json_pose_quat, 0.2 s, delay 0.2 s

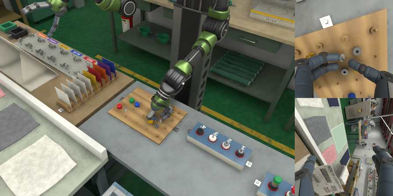R 648 -363 402, 87 -22 -44, 43 -11 90, 126, tips 0 -75 146, 12 74 147, -12 74 147. L 503 192 19, 0 0 -100, 93 -37 0, 17, tips 0 17 129, 12 -17 130, -12 -17 130. Base. Camera 1138 626 897, -56 -45 -69, -61 79 -1
{"right": {"position": [0.648, -0.363, 0.402], "rotation": [0.417, 0.669, 0.522, 0.326], "gripper": 0.126, "thumb": [0.000, -0.075, 0.146], "index": [0.012, 0.074, 0.147], "middle": [-0.012, 0.074, 0.147]}, "left": {"position": [0.503, 0.192, 0.019], "rotation": [0.002, -0.828, -0.561, 0.000], "gripper": 0.017, "thumb": [0.000, 0.017, 0.129], "index": [0.012, -0.017, 0.130], "middle": [-0.012, -0.017, 0.130]}, "base": [0.000, 0.000, 0.000]}

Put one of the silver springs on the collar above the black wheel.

{"left": {"position": [0.503, 0.192, 0.005], "rotation": [0.001, -0.828, -0.561, -0.001], "gripper": 0.014, "thumb": [0.000, 0.016, 0.128], "index": [0.012, -0.016, 0.129], "middle": [-0.012, -0.015, 0.130]}}
